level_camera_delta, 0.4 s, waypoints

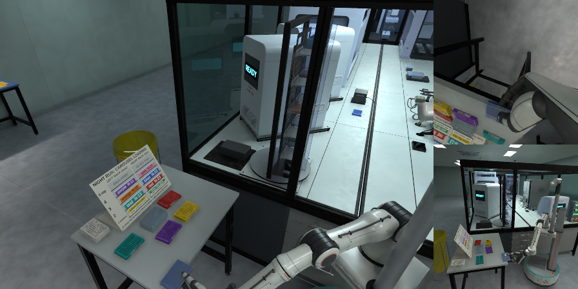R -145 1086 639, -62 0 78, 1 100 0, 10, tips 22 50 176, 34 82 178, 8 82 178, -14 58 85, -30 57 77. Base. Camera 1094, 0 53 85, 100 1 0

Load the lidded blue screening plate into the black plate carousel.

R509476500500502500490t503526490i497484494m499486494r499501496l500502496 B500500500
